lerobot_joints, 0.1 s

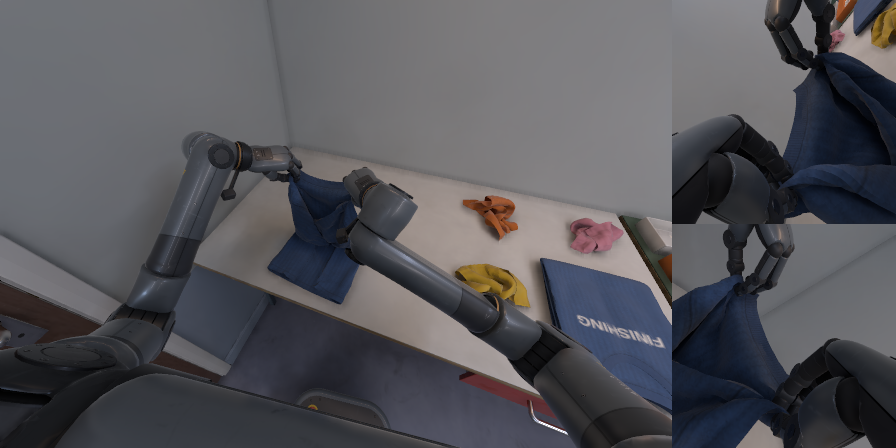R joints 37 24 -53 118 -3 -76 32, 559 42 1056, 49 -8 -87, 74 57 36, 0, tips 18 45 120, 25 61 125, 6 61 126, -13 54 121. L joints 16 34 5 116 64 -73 -46, 605 242 1057, 49 -9 -87, -39 87 -31, 0, tips 18 -45 121, 25 -60 125, 6 -59 125, -13 -52 121. Torso joints 699. Base. Head 11 49. Camera 127 16 1451, 65 13 -75, 20 -98 0
{"right_j1.pos": 36.8, "right_j2.pos": 24.5, "right_j3.pos": -52.5, "right_j4.pos": 118.4, "right_j5.pos": -2.8, "right_j6.pos": -76.3, "right_j7.pos": 32.2, "right_grip.pos": 0, "right_thumb_x.pos": 17.9, "right_thumb_y.pos": 44.9, "right_thumb_z.pos": 120.3, "right_index_x.pos": 24.8, "right_index_y.pos": 61.0, "right_index_z.pos": 124.9, "right_middle_x.pos": 5.6, "right_middle_y.pos": 61.5, "right_middle_z.pos": 125.7, "right_ring_x.pos": -13.2, "right_ring_y.pos": 53.5, "right_ring_z.pos": 120.9, "left_j1.pos": 15.9, "left_j2.pos": 34.0, "left_j3.pos": 4.7, "left_j4.pos": 116.3, "left_j5.pos": 64.2, "left_j6.pos": -73.1, "left_j7.pos": -46.5, "left_grip.pos": 0, "left_thumb_x.pos": 17.8, "left_thumb_y.pos": -45.3, "left_thumb_z.pos": 120.5, "left_index_x.pos": 24.6, "left_index_y.pos": -59.7, "left_index_z.pos": 125.3, "left_middle_x.pos": 5.6, "left_middle_y.pos": -58.7, "left_middle_z.pos": 124.8, "left_ring_x.pos": -13.0, "left_ring_y.pos": -51.9, "left_ring_z.pos": 121.3, "t1.pos": 698.6, "forward.pos": 0.0, "left.pos": 0.0, "turn_left.pos": 0.0, "pan.pos": 11.4, "tilt.pos": 48.8}

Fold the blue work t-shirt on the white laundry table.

{"right_j1.pos": 41.6, "right_j2.pos": 24.2, "right_j3.pos": -47.2, "right_j4.pos": 115.1, "right_j5.pos": 5.6, "right_j6.pos": -77.3, "right_j7.pos": 28.6, "right_grip.pos": 0, "right_thumb_x.pos": 21.8, "right_thumb_y.pos": 71.8, "right_thumb_z.pos": 105.2, "right_index_x.pos": 22.8, "right_index_y.pos": 38.2, "right_index_z.pos": 114.9, "right_middle_x.pos": 5.6, "right_middle_y.pos": 47.4, "right_middle_z.pos": 119.3, "right_ring_x.pos": -13.2, "right_ring_y.pos": 53.5, "right_ring_z.pos": 121.0, "left_j1.pos": 25.0, "left_j2.pos": 34.5, "left_j3.pos": 2.7, "left_j4.pos": 109.6, "left_j5.pos": 64.2, "left_j6.pos": -76.3, "left_j7.pos": -43.7, "left_grip.pos": 0, "left_thumb_x.pos": 22.4, "left_thumb_y.pos": -72.1, "left_thumb_z.pos": 105.4, "left_index_x.pos": 22.7, "left_index_y.pos": -36.1, "left_index_z.pos": 115.0, "left_middle_x.pos": 5.6, "left_middle_y.pos": -47.6, "left_middle_z.pos": 119.2, "left_ring_x.pos": -13.1, "left_ring_y.pos": -51.9, "left_ring_z.pos": 121.4, "t1.pos": 698.7, "forward.pos": 0.0, "left.pos": 0.0, "turn_left.pos": 0.0, "pan.pos": 11.4, "tilt.pos": 48.8}
